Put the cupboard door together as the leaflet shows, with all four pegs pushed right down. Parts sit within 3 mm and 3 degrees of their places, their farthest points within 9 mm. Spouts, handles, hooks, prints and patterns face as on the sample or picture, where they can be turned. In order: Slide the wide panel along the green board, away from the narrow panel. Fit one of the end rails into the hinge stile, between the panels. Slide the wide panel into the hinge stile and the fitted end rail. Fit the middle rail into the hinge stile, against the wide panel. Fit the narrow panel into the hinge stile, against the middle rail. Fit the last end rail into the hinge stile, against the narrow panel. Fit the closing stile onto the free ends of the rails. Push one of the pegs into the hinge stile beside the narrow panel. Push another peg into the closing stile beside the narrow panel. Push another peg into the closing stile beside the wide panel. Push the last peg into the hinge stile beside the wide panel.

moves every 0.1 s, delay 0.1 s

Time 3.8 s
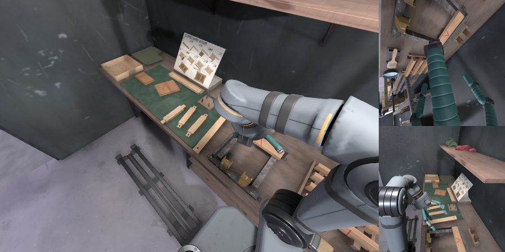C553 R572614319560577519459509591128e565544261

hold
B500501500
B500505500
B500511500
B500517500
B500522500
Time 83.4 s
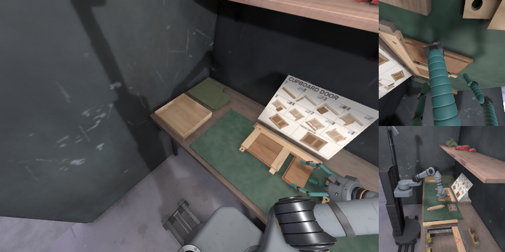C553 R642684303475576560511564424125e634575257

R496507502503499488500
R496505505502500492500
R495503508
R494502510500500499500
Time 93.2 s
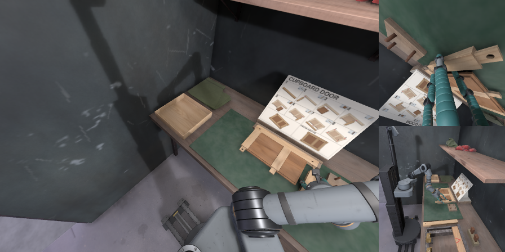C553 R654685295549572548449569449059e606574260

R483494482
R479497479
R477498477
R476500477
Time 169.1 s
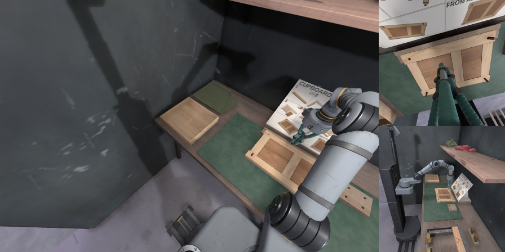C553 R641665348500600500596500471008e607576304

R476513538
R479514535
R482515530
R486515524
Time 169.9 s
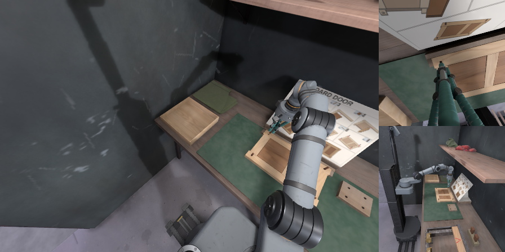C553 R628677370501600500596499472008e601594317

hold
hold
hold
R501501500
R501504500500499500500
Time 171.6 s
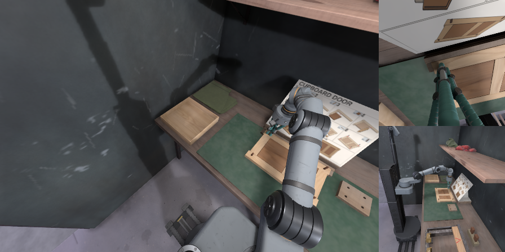C553 R628684371501600501596499472008e602597319

R500506500
R500501500499500501518
R500500500
hold
hold
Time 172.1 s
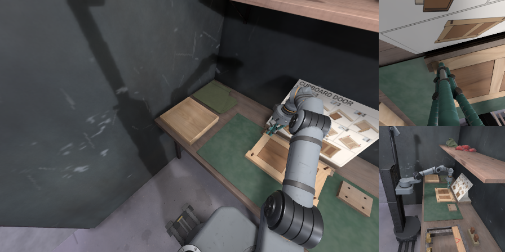C553 R628684370500600500596500472015e601598318

hold
hold
hold
hold
R500496500
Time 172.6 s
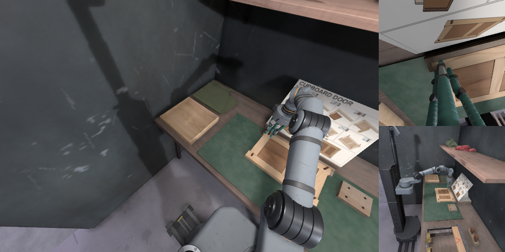C553 R628684370500600500596500472026e602598318

R500491500500500500503
R500483500
R500478500500500499506
R501476495
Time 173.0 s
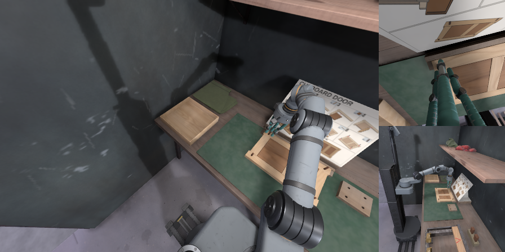C553 R628678370500600501596500472030e601594317

R501477489500499500512
R504479478500498500500
R506482469500497500522
R507484463500496500500
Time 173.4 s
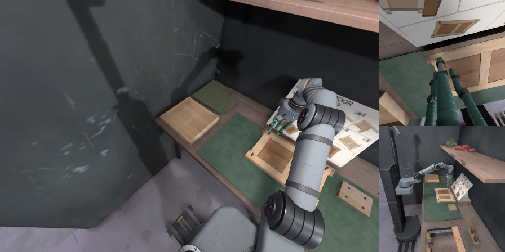C553 R629668363501600501597499474047e601580310

R506486460500496500520
R505486459500496500500
R506486459499496500524
R507486459499496500500
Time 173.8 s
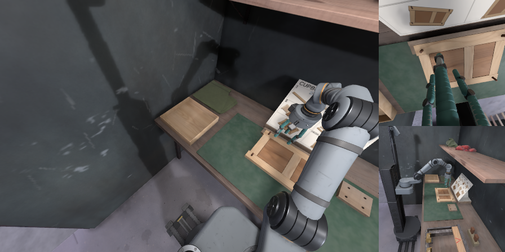C553 R632662346502600503598498481072e601564297

R507487460499496500522
R506487460499496500500e495480473
R506486460499496500521e494482473
R505486462499496499500
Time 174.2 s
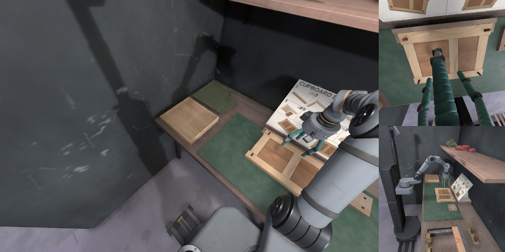C553 R635656328503600503599498487101e599555284

R506488466500497499510
R505492474499498500500
R503495483
R501498493499499501500
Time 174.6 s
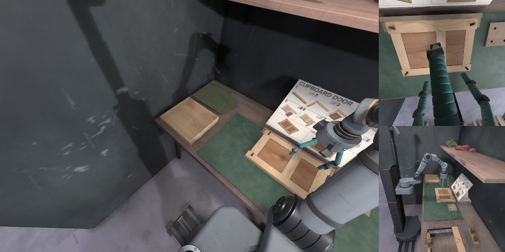C553 R637651316504600504600496491116e597551276

hold
R500500500
hold
hold
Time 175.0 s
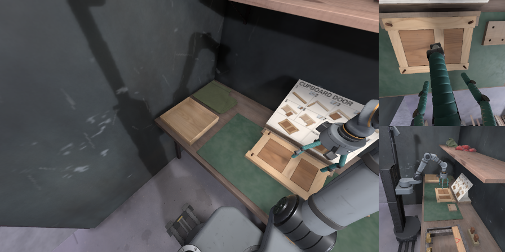C553 R637651314503600503600497492116e597551274

hold
hold
hold
hold
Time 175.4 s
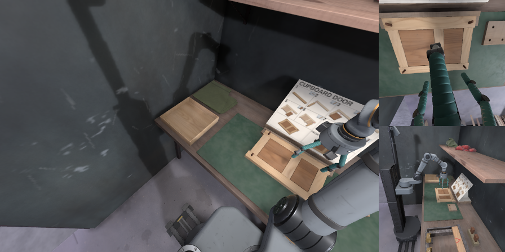C553 R637651314503600503600497492116e597551274

hold
hold
hold
hold
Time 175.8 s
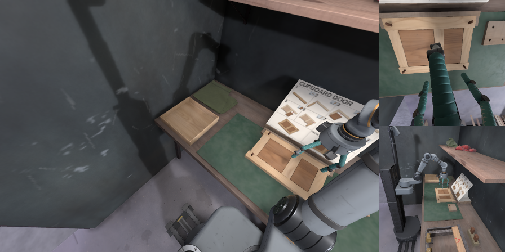C553 R637651314503600503600497492116e597551274

done
